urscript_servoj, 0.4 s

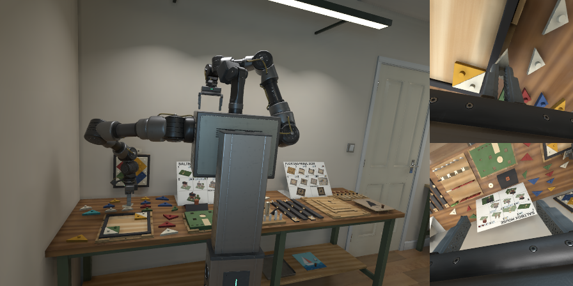R joints 162 -11 -120 82 -44 76 -162, 381 66 1452, 0 0 -100, 0 100 0, 110. L joints 76 72 -113 106 -55 -14 44, 363 498 879, 0 0 -100, 97 23 0, 10. Torso joints 861. Base. Camera -903 260 1434, 97 -18 -14, -17 -98 8
servoj([2.8360, -0.1919, -2.0926, 1.4362, -0.7599, 1.3217, -2.8352]) # right
rq_move(0) # right
servoj([1.3214, 1.2518, -1.9763, 1.8450, -0.9633, -0.2426, 0.7673]) # left
rq_move(231) # left
set_torso([0.861])
set_base([0.000, 0.000, 0.0000])

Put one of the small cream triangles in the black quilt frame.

servoj([2.8349, -0.1931, -2.0937, 1.4350, -0.7596, 1.3211, -2.8357]) # right
servoj([1.3223, 1.2890, -2.0719, 1.9255, -0.8870, -0.3015, 0.3455]) # left
rq_move(254) # left
set_base([0.000, 0.000, 0.0001])
